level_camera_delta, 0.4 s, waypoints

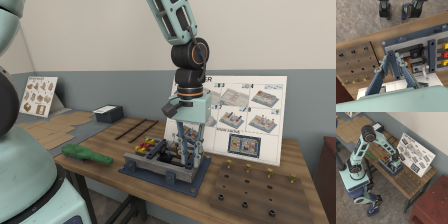R 46 291 411, -1 100 -1, -90 -1 44, 24. Base. Camera 360, -2 34 94, 100 6 0

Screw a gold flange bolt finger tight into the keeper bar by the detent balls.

R503486501500498500500 B500500500
